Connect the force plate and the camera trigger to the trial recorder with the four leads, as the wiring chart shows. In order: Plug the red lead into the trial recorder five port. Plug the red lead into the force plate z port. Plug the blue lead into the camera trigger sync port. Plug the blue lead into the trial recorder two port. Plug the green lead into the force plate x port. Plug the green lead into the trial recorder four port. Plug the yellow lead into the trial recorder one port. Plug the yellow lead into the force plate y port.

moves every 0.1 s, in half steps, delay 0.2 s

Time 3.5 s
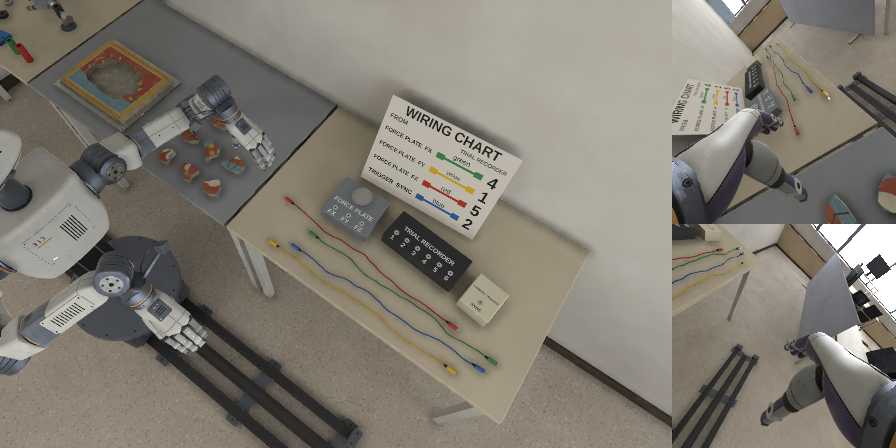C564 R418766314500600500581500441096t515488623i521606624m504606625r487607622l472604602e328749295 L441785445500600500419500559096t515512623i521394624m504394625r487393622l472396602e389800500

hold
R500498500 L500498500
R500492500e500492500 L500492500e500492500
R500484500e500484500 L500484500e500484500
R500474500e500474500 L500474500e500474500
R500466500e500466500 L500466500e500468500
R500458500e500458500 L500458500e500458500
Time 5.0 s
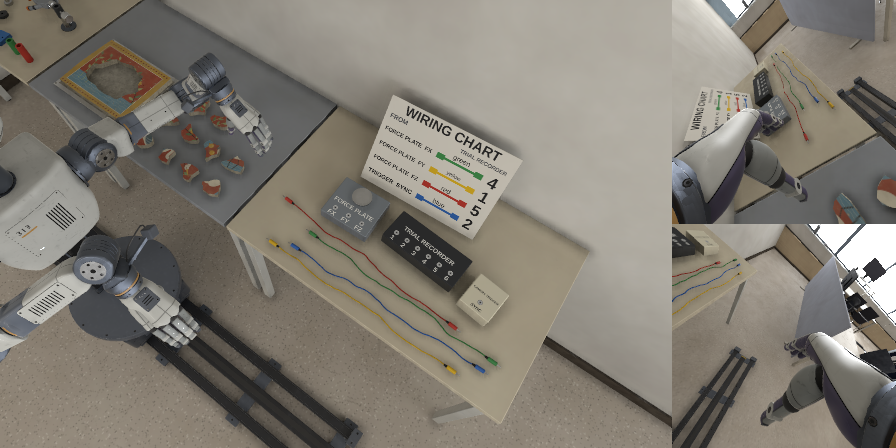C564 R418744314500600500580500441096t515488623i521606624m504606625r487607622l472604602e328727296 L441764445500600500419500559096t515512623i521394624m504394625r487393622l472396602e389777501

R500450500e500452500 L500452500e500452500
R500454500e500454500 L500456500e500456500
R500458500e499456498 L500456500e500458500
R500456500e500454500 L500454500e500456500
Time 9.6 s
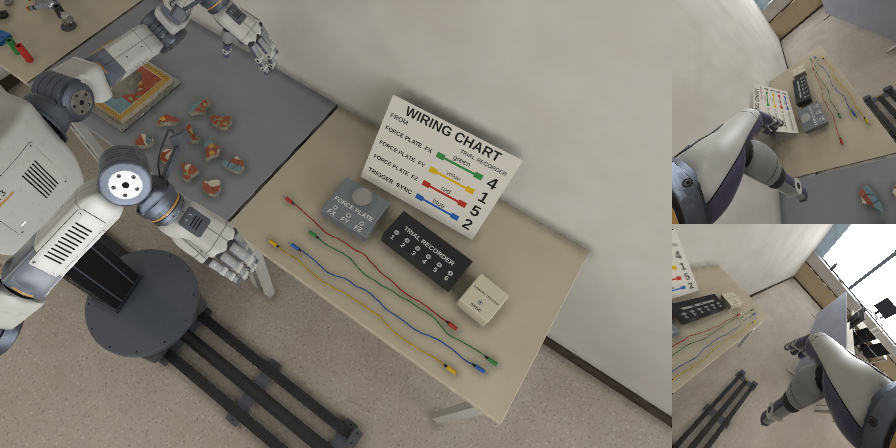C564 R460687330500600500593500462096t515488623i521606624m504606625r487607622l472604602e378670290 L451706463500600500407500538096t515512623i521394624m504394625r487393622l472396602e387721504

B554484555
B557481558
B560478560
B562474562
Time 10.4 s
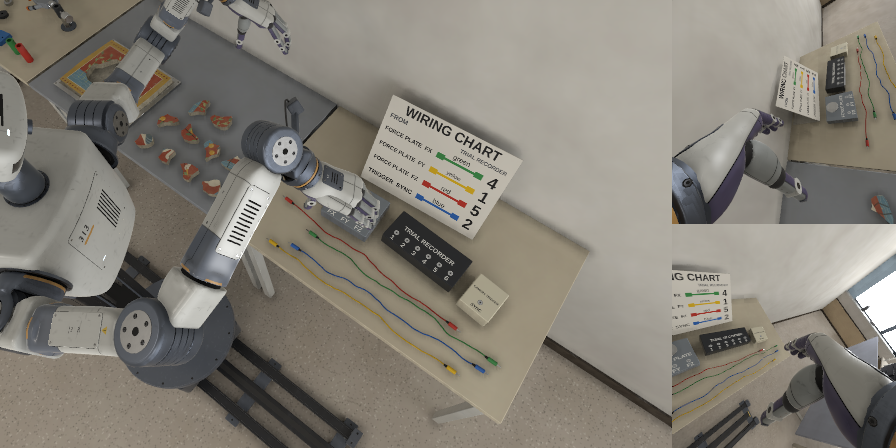C564 R513687353500600500600500496096t515488623i521606624m504606625r487607622l472604602e449670287 L458706475500600500400500504096t515512623i521394624m504394625r487393622l472396602e384721490

B561455566
B559451567
B557448568
B554446567
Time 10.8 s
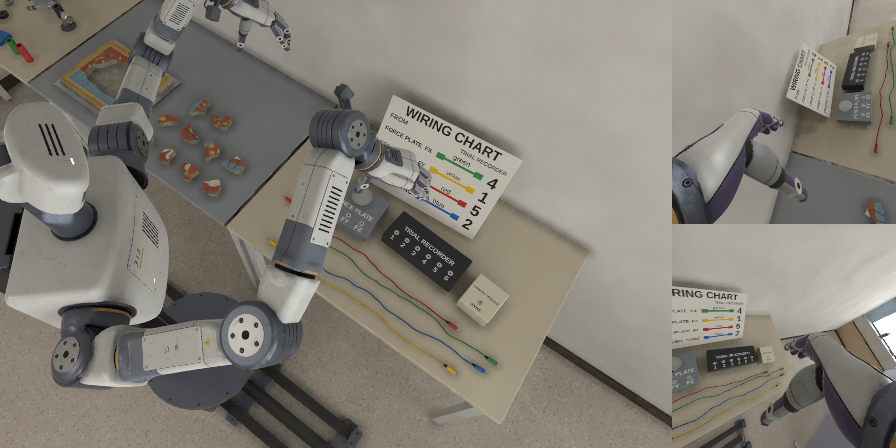C564 R533687363500600500599500514096t515488623i521606624m504606625r487607622l472604602e477670287 L459706474500600500401500486096t515512623i521394624m504394625r487393622l472396602e383721479

B550444567
B546443565
B543443564
B538442563
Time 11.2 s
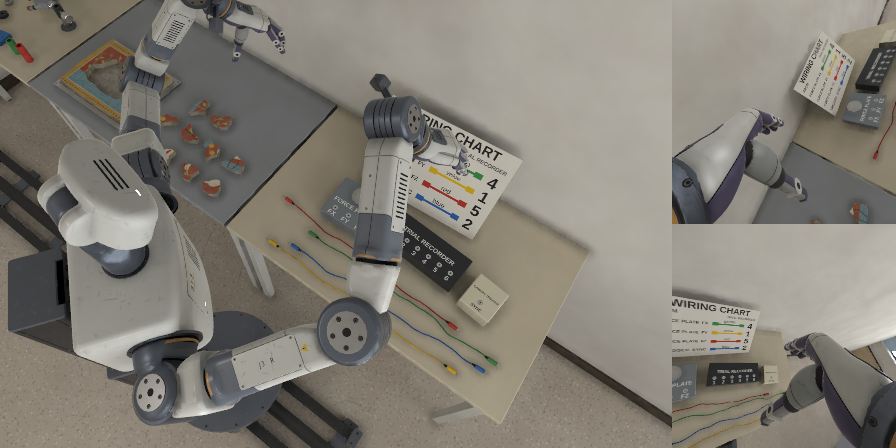C564 R551687374500600500594500533096t515488623i521606624m504606625r487607622l472604602e511670289 L456706468500600500406500467096t515512623i521394624m504394625r487393622l472396602e381721458

B533443561
B530445559
B526446556
B522448554
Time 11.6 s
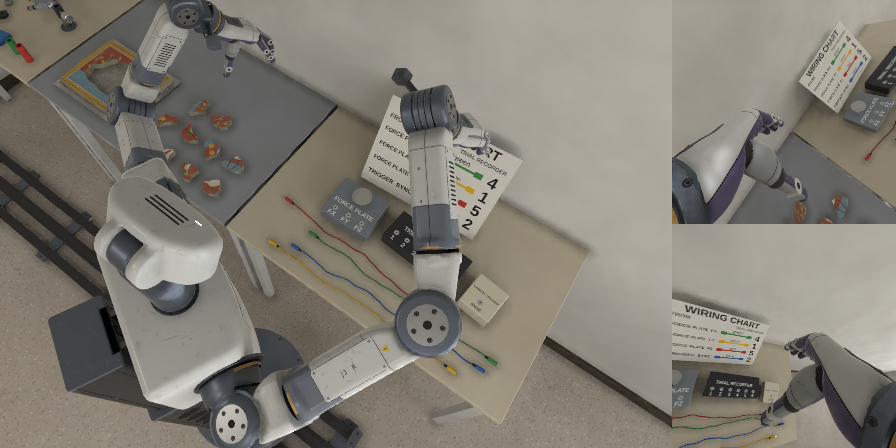C564 R562687384500600500586500552096t515488623i521606624m504606625r487607622l472604602e545670294 L450706456500600500414500448096t515512623i521394624m504394625r487393622l472396602e379721428

B518451552
B515454549
B513457546
B510461542
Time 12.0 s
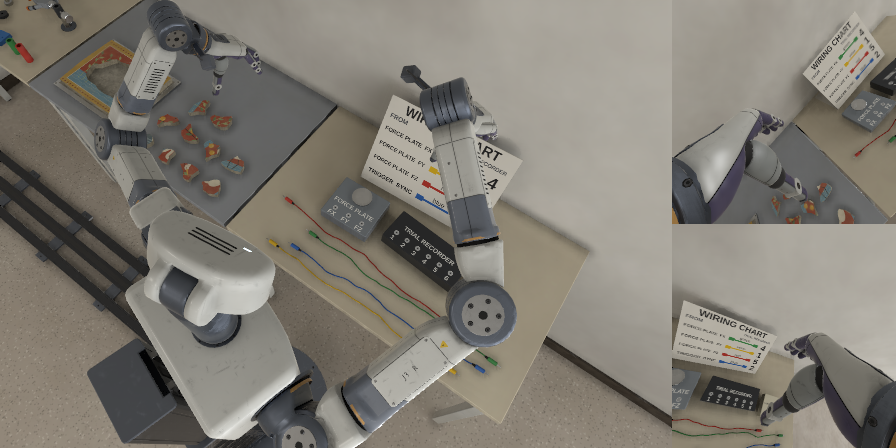C564 R565687389500600500578500563096t515488623i521606624m504606625r487607622l472604602e559670297 L444706445500600500422500437096t515512623i521394624m504394625r487393622l472396602e378721411

R499500502 B507464539
B505468535
B505472532
B504476527
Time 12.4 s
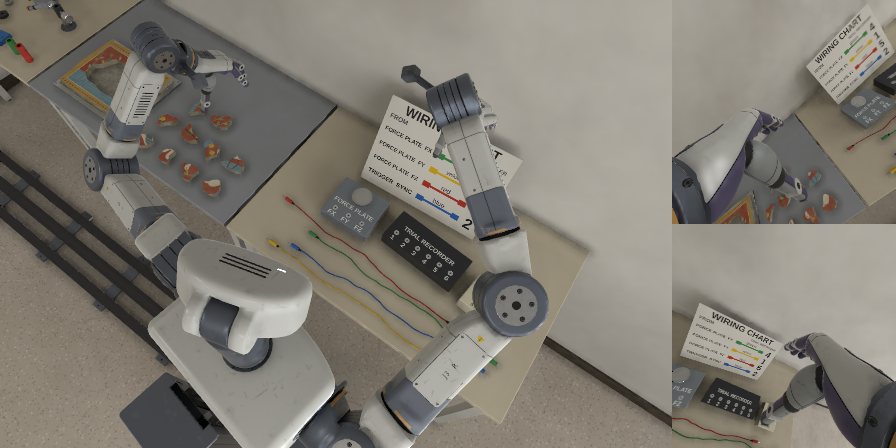C564 R565687393500600500568500573096t515488623i521606624m504606625r487607622l472604602e573670302 L438706432500600500432500427096t515512623i521394624m504394625r487393622l472396602e377721386

B502480524
B501483520
B501487515
B500491511
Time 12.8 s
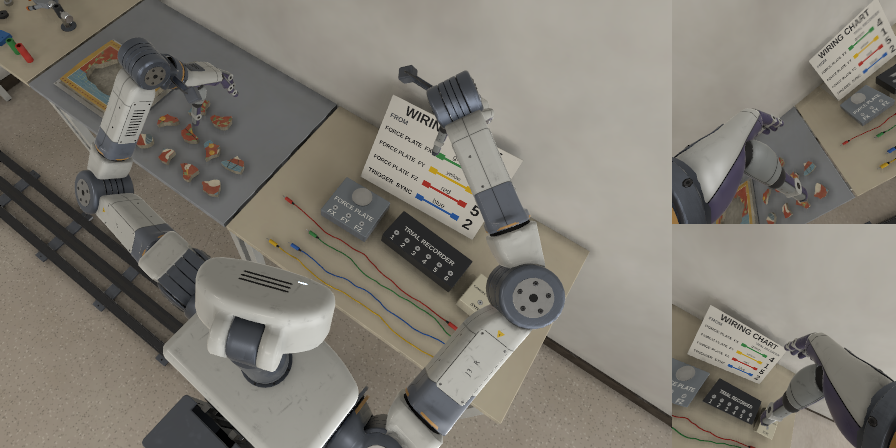C564 R564687395500600500563500577096t515488623i521606624m504606625r487607622l472604602e577670304 L434706425500600500437500423096t515512623i521394624m504394625r487393622l472396602e376721377

B500495507
hold
hold
hold
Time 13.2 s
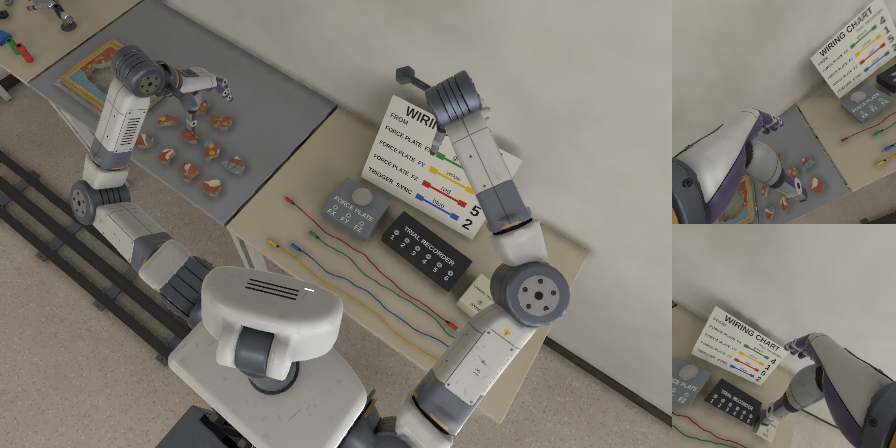C564 R562687395500600500561500579096t515488623i521606624m504606625r487607622l472604602e579670305 L432706422500600500439500421096t515512623i521394624m504394625r487393622l472396602e376721371

hold
hold
hold
hold
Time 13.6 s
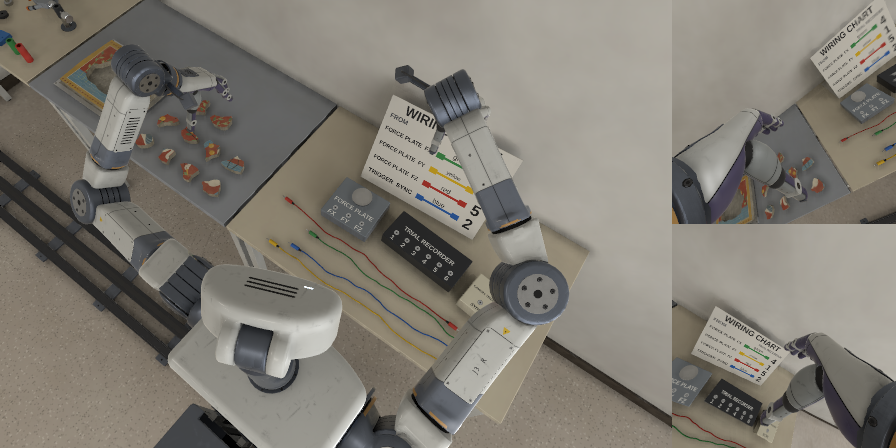C564 R562687395500600500561500579096t515488623i521606624m504606625r487607622l472604602e579670305 L432706422500600500439500421096t515512623i521394624m504394625r487393622l472396602e376721371

hold
hold
hold
hold
Li499500500m500508500r500503501
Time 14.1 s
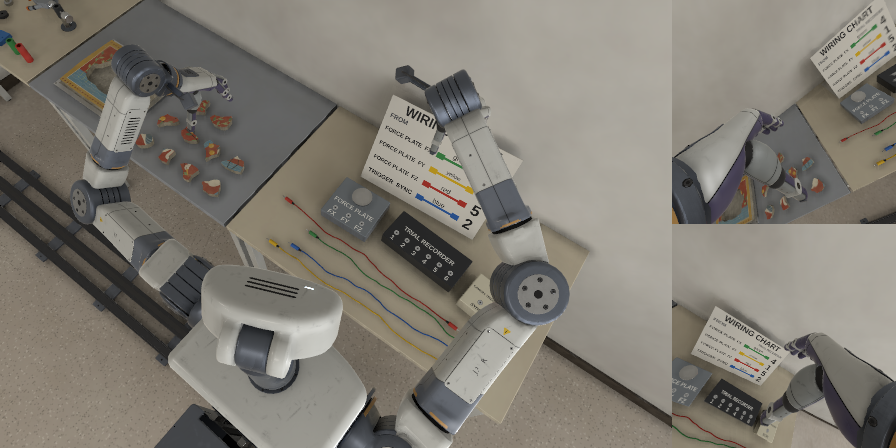C564 R562687395500600500561500579096t515488623i521606624m504606625r487607622l472604602e579670305 L432706422500600500439500421096t515512623i521394624m504394625r487393622l472396602e376721371

Li497500500m500530494r500525500l501510505
Li495500500m501553474r501555484l504540505
Li495500500m502551453r502559458l507562483
Lm502530457r502538446l506552457
Lm501509475r502512462l503524456
